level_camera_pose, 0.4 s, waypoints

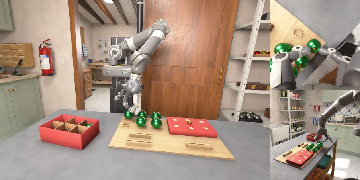R -30 301 749, -20 98 -6, -48 -4 88, 21, tips 0 -23 158, 30 125 157, 0 21 160, -30 124 157. Camera 370, 1 24 97, 100 -3 0
R493575437480598494452496588021t500500500i500500500m500500500r500500500

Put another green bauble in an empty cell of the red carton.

R493575437480598494452496588012t500505500m500495500
